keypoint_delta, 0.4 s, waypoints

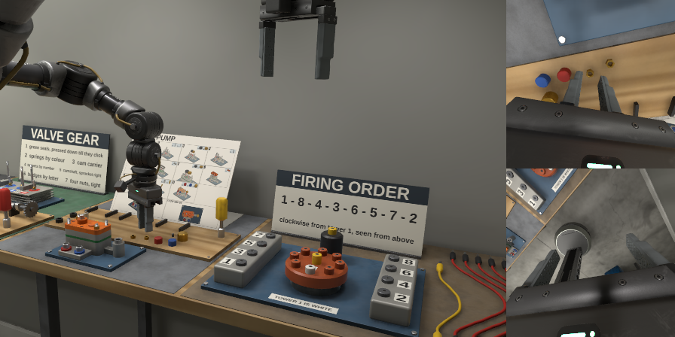R 59 -2 681, 0 100 0, 61 0 -79, 110. L -293 443 1203, 0 100 0, -68 0 74, 27. Camera 484, 1 22 98, 100 -3 0

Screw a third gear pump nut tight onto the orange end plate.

R499500500 L502526499500501501502501503
